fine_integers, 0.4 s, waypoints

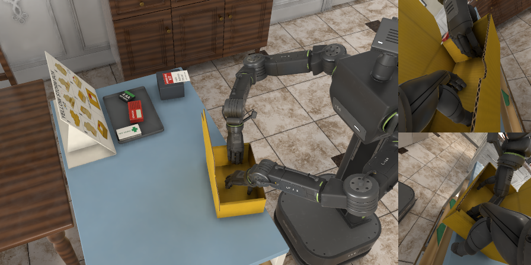R 513 -114 855, -7 -23 -97, 27 93 -24, 59, tips 13 8 104, 18 81 106, 3 79 105, -11 77 102, -23 70 92. L 566 29 836, -2 4 -100, -50 86 4, 60, tips 12 -3 104, 18 -75 105, 3 -76 105, -10 -76 102, -23 -77 91. Base. Camera 1000 731 2046, -24 -62 -74, -93 37 -1
51288,-11404,85482,-4340,-30545,3731,5883,1303,846,10430,1787,8116,10575,310,7863,10537,-1064,7660,10249,-2253,7032,9223,56626,2891,83630,8155,-30231,-678,6000,1238,-316,10448,1776,-7546,10524,346,-7606,10496,-1019,-7629,10187,-2287,-7711,9095,0,0,0

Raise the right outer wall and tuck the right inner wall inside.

51387,-11453,85386,-4349,-30512,3740,5301,1310,1502,10431,1789,8287,10573,300,7829,10544,-1064,7760,10249,-2353,6732,9123,56626,2972,82880,8117,-30124,-1009,6442,1251,-379,10435,1741,-7588,10535,247,-8507,10609,-1018,-7644,10187,-2364,-7744,9036,2,6,1
